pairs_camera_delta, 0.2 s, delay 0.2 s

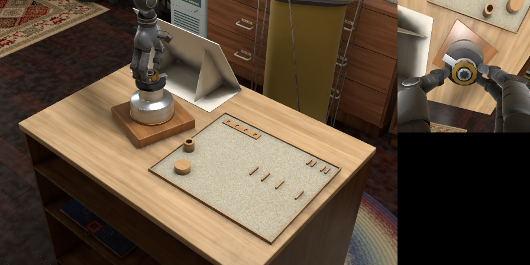R -161 -202 1805, -1 78 63, -45 56 -70, 60, tips 0 -42 176, 15 40 177, -15 39 177. Base. Camera 1175, 0 -78 -62

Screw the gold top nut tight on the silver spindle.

position x=+0 y=-1 z=-1 rotation rx=+0.1 ry=-4.3 rz=-3.5 grip=+2 thumb thumb_x=+0 thumb_y=-1 thumb_z=+0 index index_x=+0 index_y=+2 index_z=+1 middle middle_x=+0 middle_y=+2 middle_z=+1 | base forward=+0 left=+0 turn_left=+0.0
